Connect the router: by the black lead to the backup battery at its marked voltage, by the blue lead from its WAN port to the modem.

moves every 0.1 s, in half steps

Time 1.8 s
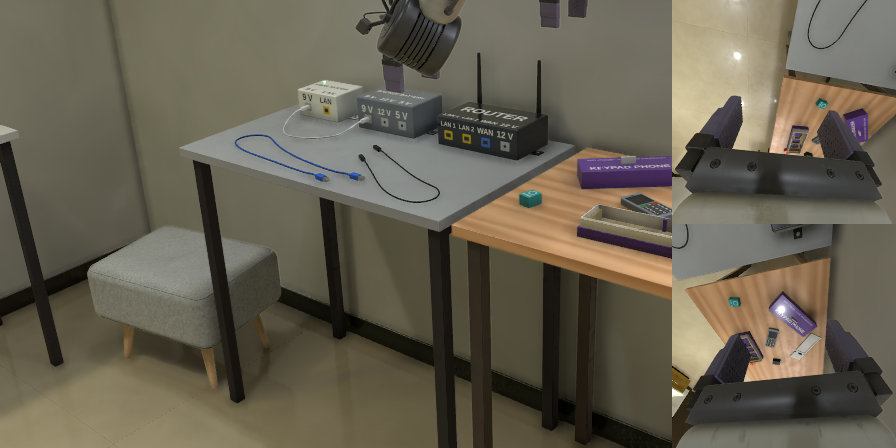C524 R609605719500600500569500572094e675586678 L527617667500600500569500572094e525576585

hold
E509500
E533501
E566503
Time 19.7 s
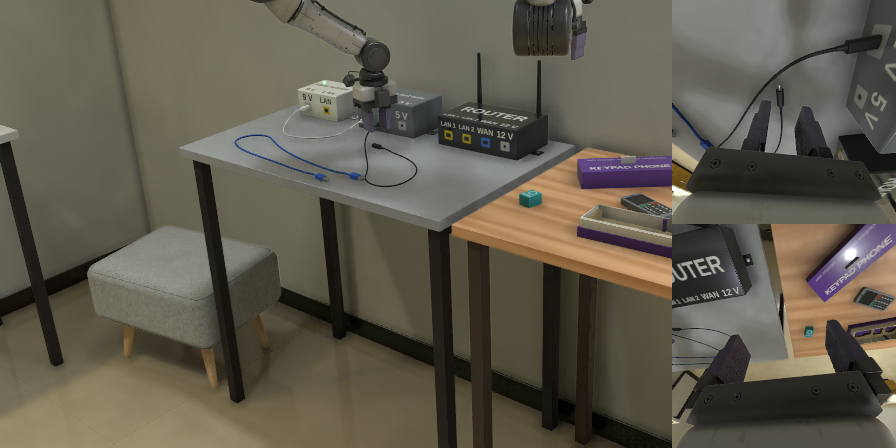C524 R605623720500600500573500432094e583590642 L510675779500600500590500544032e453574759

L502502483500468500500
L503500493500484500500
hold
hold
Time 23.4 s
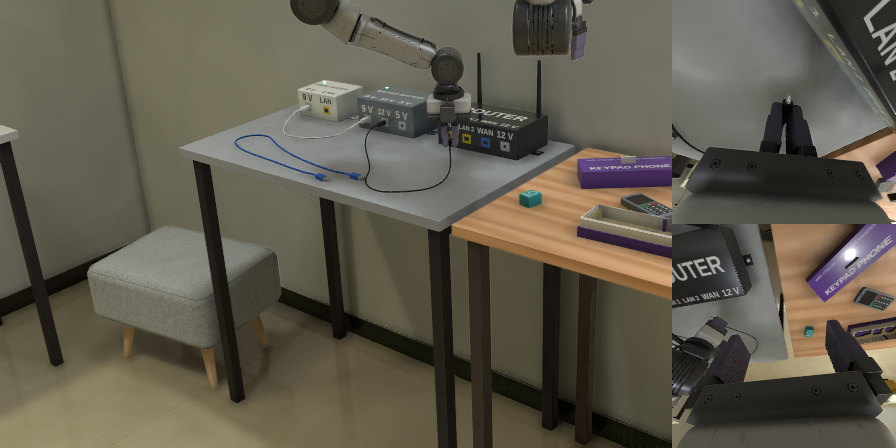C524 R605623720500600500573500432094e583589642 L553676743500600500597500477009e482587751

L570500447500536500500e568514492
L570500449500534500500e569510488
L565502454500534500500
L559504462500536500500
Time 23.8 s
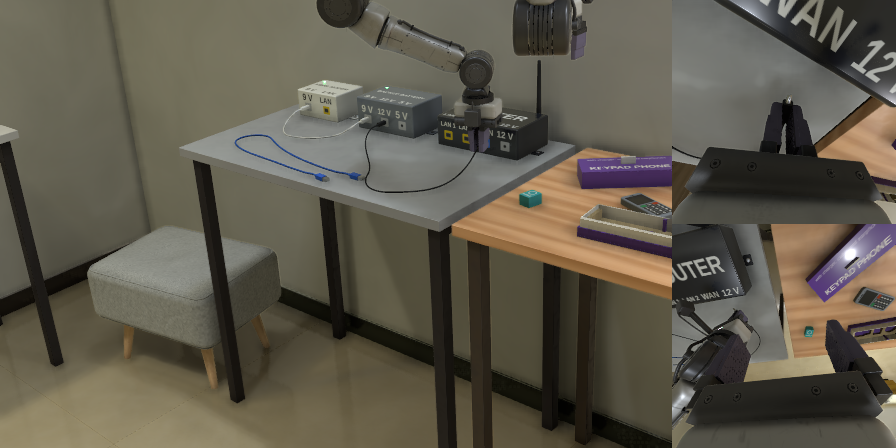C524 R605623720500600500573500432094e583589642 L568677733500600500588500452009e497590749

L544506479500536500500
L534510494500534500500
L522512505500526500500
L514510509500518500500
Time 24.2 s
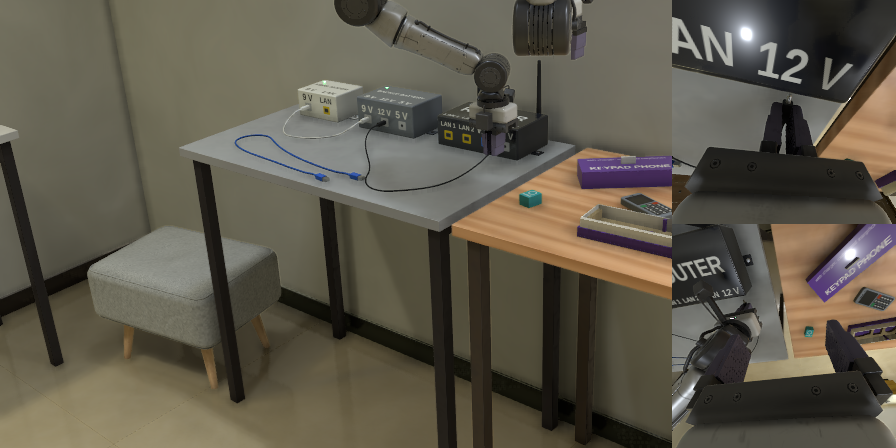C524 R605623720500600500573500432094e583589642 L575679732500600500575500434009e506590749

L508508508498510500500
L503506505
L501502504500502500500
hold
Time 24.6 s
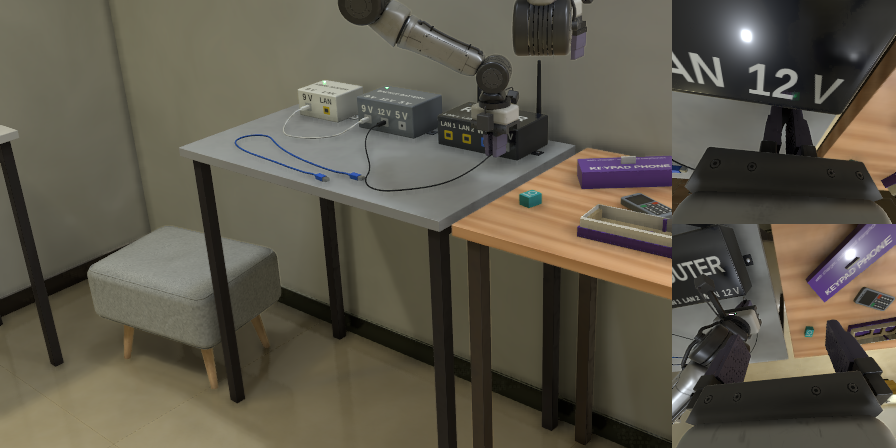C524 R605623720500600500573500432094e583589642 L575680733500600500572500431009e509589750

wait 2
L501500504
L500502508500498500500
L501502512
L501502512
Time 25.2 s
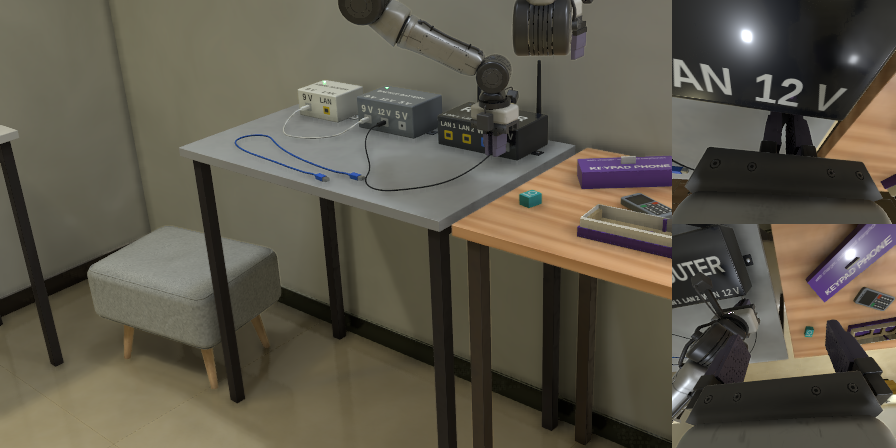C524 R605623720500600500573500432094e583589642 L575680734500600500573500431009e509589750

L505500511
L507500511
L508500508
L508500508
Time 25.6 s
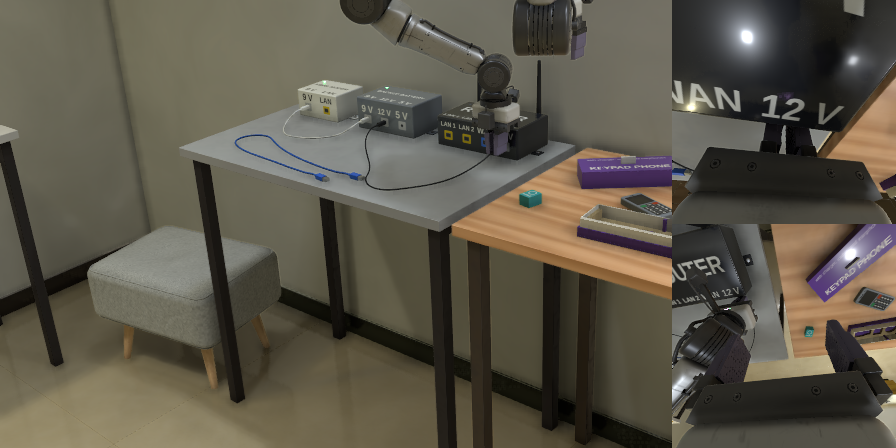C524 R605623720500600500573500432094e583589642 L577680737500600500573500431009e510589751

L511498512
L514498515502500500500
L519496520503500497500
L522496524505500497500
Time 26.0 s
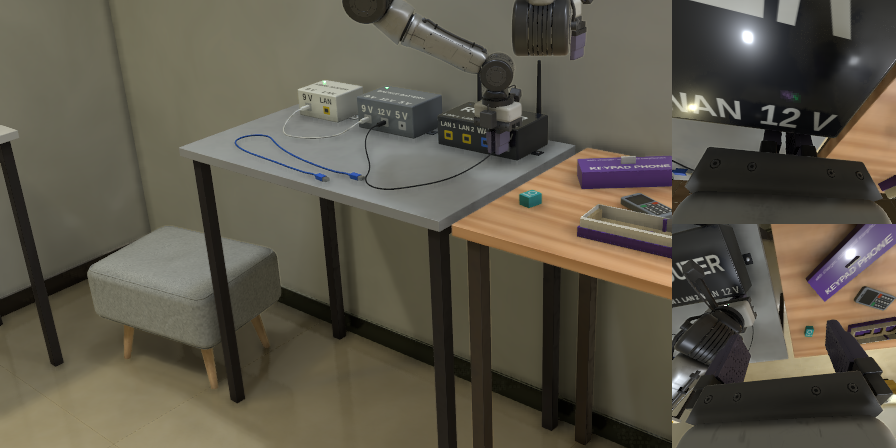C524 R605623720500600500573500432094e583589642 L578680738500600500573500431009e511589752

L525496527505500495500
L527494527
L527494529
hold
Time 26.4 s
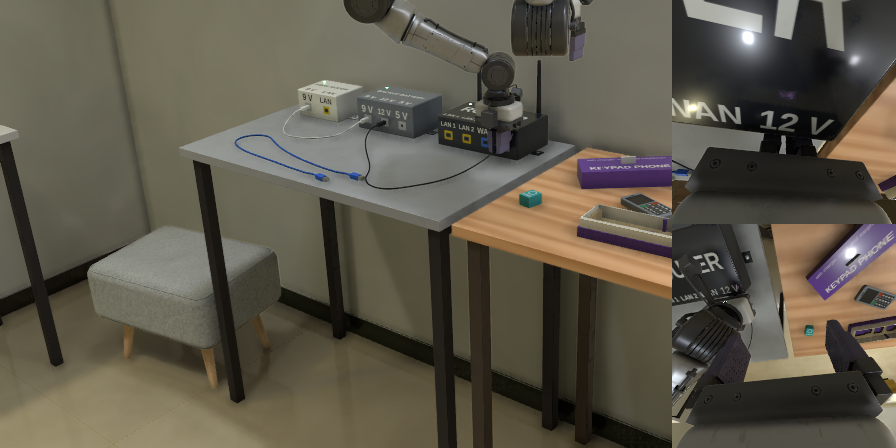C524 R604623719500600500573500432094e583589642 L578680738499600500572500431009e512589752

hold
L521496522
L516496517503498495500
L508498508501498498500e501500506
L502500501500498500500
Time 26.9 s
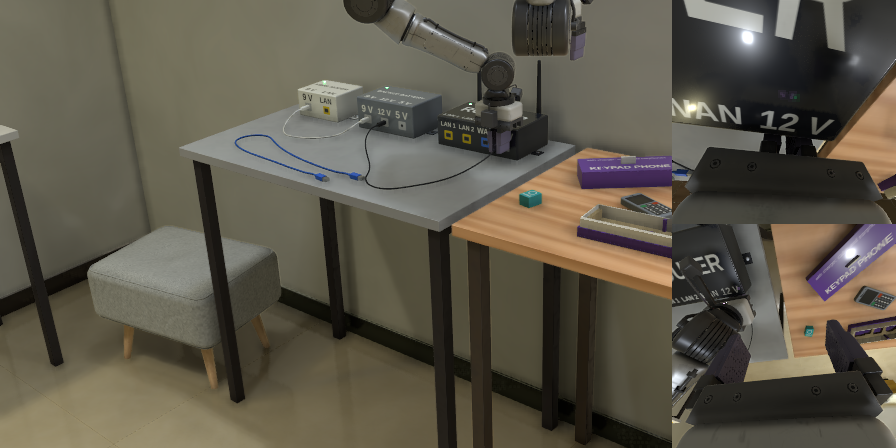C524 R605623720500600500573500432094e583589642 L578680738500600500573500431009e512589752

L500500498
L497502497500500500500
hold
hold
